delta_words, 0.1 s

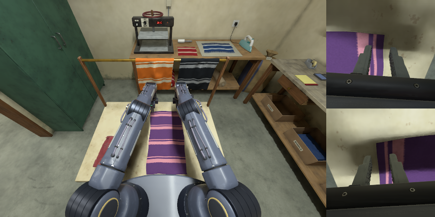R 117 755 628, 1 100 0, 0 0 -100, 30. L -83 756 627, -1 100 0, 0 0 100, 30. Base. Head 0 50. Camera 1599, 0 77 64, 100 0 0

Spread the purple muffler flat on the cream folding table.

R down 20 tipleft 1 L down 20 tipaway 0 B500500500 E500500
